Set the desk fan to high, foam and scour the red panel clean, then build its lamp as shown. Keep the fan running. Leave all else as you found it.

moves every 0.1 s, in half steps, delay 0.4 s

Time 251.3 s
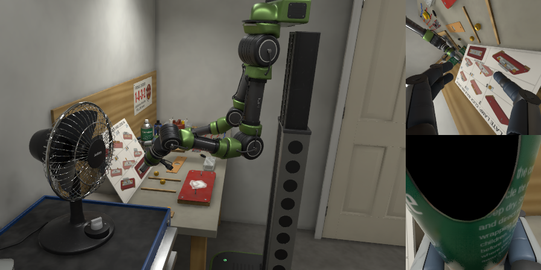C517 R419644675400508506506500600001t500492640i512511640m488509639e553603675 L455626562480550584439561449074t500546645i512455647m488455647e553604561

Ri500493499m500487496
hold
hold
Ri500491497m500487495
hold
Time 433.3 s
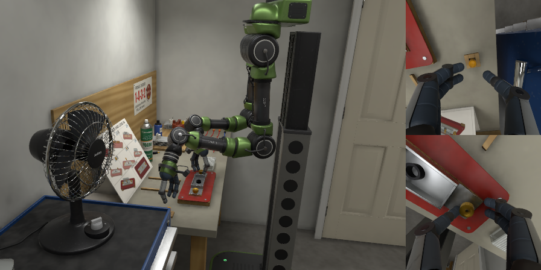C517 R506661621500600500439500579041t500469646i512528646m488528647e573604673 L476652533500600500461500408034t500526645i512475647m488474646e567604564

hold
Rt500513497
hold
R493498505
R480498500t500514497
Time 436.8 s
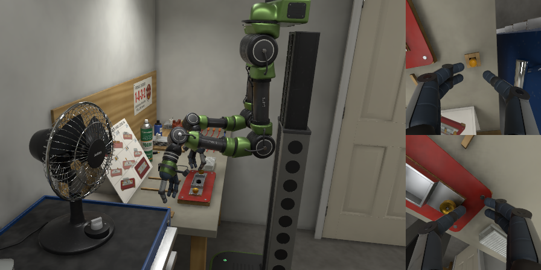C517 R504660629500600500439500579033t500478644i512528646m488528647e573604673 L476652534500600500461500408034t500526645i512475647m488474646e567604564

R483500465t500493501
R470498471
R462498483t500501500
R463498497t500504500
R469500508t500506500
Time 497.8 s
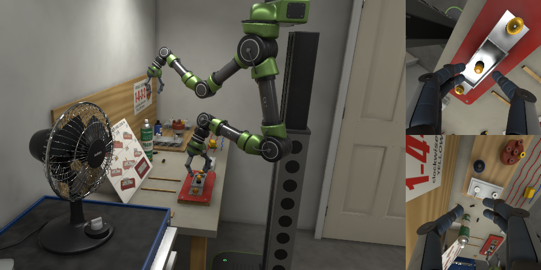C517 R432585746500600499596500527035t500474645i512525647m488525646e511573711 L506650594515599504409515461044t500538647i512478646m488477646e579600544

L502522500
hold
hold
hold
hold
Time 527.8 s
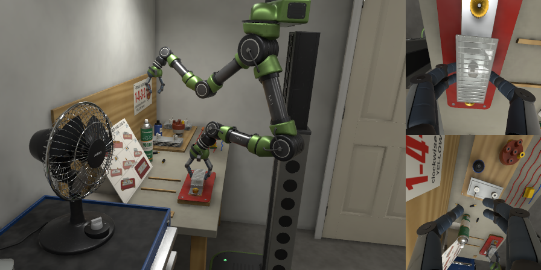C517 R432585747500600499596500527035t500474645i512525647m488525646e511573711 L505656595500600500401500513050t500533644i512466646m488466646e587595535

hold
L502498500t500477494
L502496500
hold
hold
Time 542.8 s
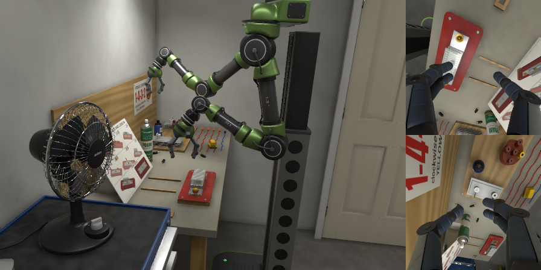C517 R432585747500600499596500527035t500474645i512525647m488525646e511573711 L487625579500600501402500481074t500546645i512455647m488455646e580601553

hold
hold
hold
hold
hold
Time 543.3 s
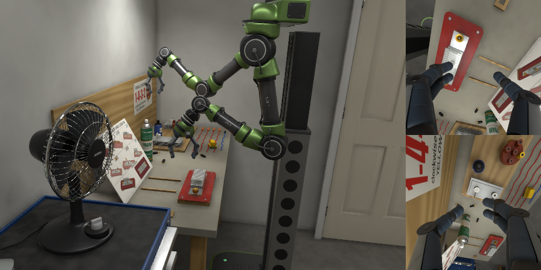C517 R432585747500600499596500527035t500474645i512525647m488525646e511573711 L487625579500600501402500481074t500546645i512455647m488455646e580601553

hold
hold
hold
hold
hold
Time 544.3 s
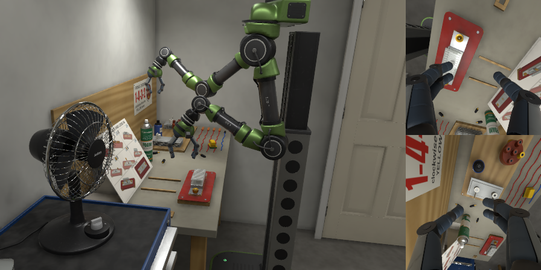C517 R432585747500600499596500527035t500474645i512525647m488525646e511573711 L487625579500600501402500481074t500546645i512455647m488455646e580601553

hold
hold
hold
hold
hold
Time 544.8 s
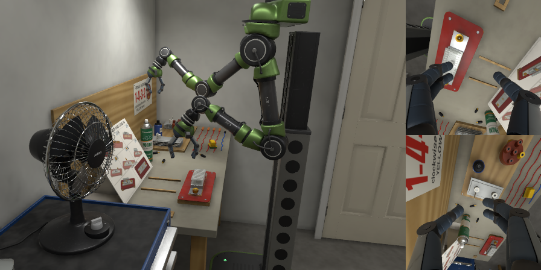C517 R432585747500600499596500527035t500474645i512525647m488525646e511573711 L487625579500600501402500481074t500546645i512455647m488455646e580601553

hold
hold
hold
hold
hold
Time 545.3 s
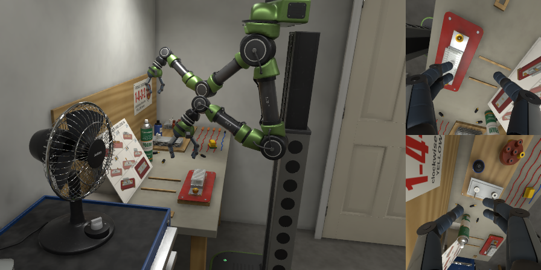C517 R432585747500600499596500527035t500474645i512525647m488525646e511573711 L487625579500600501402500481074t500546645i512455647m488455646e580601553

hold
hold
hold
hold
hold
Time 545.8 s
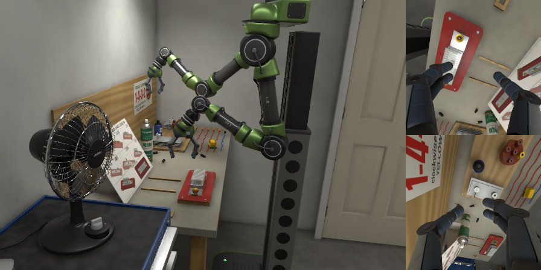C517 R432585747500600499596500527035t500474645i512525647m488525646e511573711 L487625579500600501402500481074t500546645i512455647m488455646e580601553

hold
hold
hold
hold
hold
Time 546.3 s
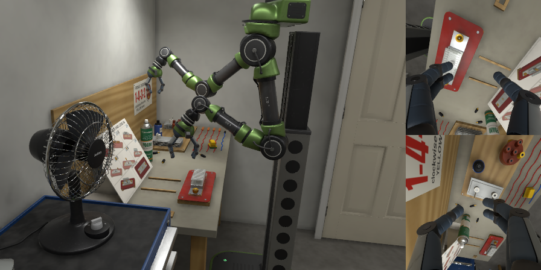C517 R432585747500600499596500527035t500474645i512525647m488525646e511573711 L487625579500600501402500481074t500546645i512455647m488455646e580601553

hold
hold
hold
hold
hold
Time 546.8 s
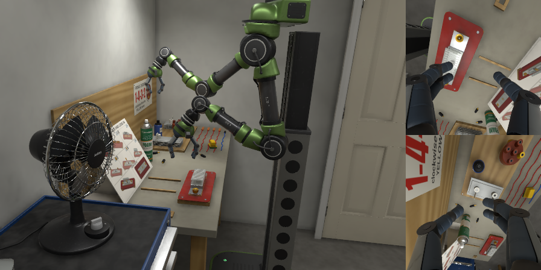C517 R432585747500600499596500527035t500474645i512525647m488525646e511573711 L487625579500600501402500481074t500546645i512455647m488455646e580601553

hold
hold
hold
hold
hold
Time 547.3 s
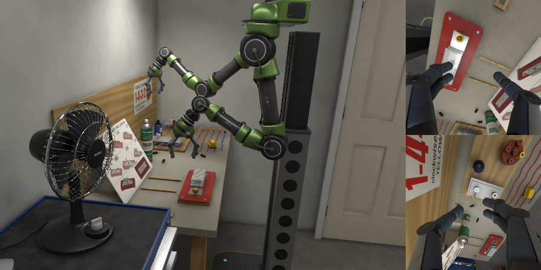C517 R432585747500600499596500527035t500474645i512525647m488525646e511573711 L487625579500600501402500481074t500546645i512455647m488455646e580601553

hold
hold
hold
hold
hold
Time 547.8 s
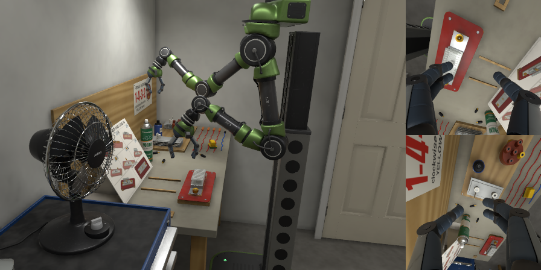C517 R432585747500600499596500527035t500474645i512525647m488525646e511573711 L487625579500600501402500481074t500546645i512455647m488455646e580601553

hold
hold
hold
hold
hold
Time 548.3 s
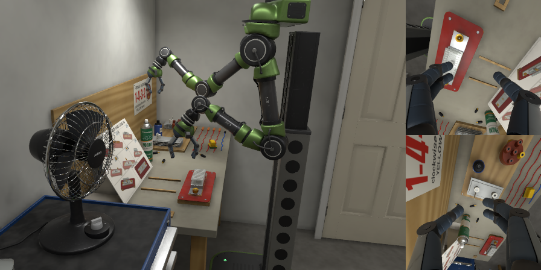C517 R432585747500600499596500527035t500474645i512525647m488525646e511573711 L487625579500600501402500481074t500546645i512455647m488455646e580601553

hold
hold
hold
hold
hold
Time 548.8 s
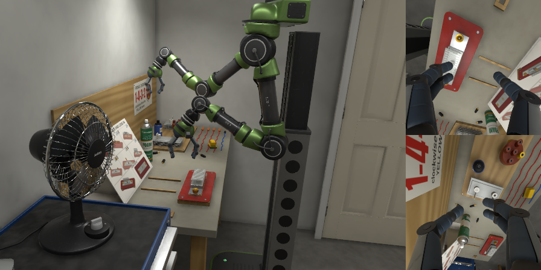C517 R432585747500600499596500527035t500474645i512525647m488525646e511573711 L487625579500600501402500481074t500546645i512455647m488455646e580601553

hold
hold
hold
hold
hold
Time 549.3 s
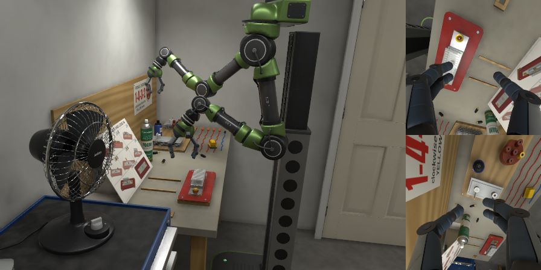C517 R432585747500600499596500527035t500474645i512525647m488525646e511573711 L487625579500600501402500481074t500546645i512455647m488455646e580601553

hold
hold
hold
hold
hold
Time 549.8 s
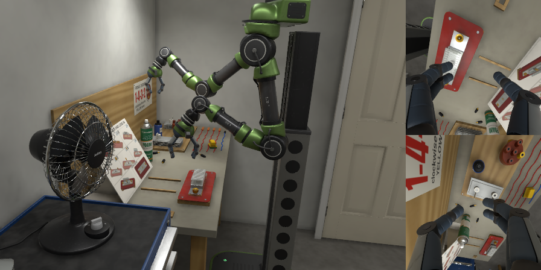C517 R432585747500600499596500527035t500474645i512525647m488525646e511573711 L487625579500600501402500481074t500546645i512455647m488455646e580601553

done
